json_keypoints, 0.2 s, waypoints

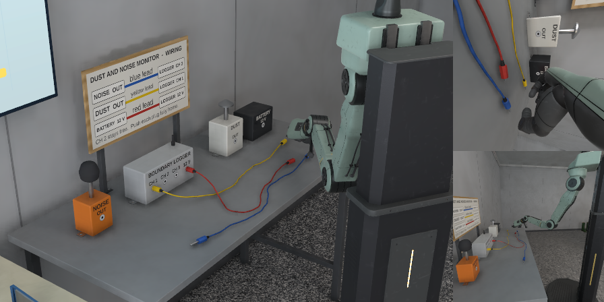R 788 -209 68, 46 -64 -62, 82 57 2, 17, tips 22 31 129, 23 81 130, 8 52 89, -14 49 80. Base. Camera -1298 892 1120, 85 -31 -42, -35 -94 0
{"arm": {"points": [733.4, -132.6, 142.9, 773.0, -219.3, 67.7, 803.2, -198.4, 68.4], "thumb": [22.0, 30.9, 128.8], "index": [23.0, 81.3, 130.3], "middle": [7.9, 52.2, 89.5], "ring": [-13.6, 48.6, 79.7]}, "base": [0.0, 0.0, 0.000]}

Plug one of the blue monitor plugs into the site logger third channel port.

{"arm": {"points": [732.1, -141.9, 121.7, 773.6, -230.1, 49.1, 804.1, -207.4, 48.8], "thumb": [22.0, 30.8, 128.8], "index": [22.9, 81.8, 130.3], "middle": [7.9, 52.3, 89.0], "ring": [-13.6, 48.6, 78.5]}, "base": [0.4, 0.0, -0.001]}
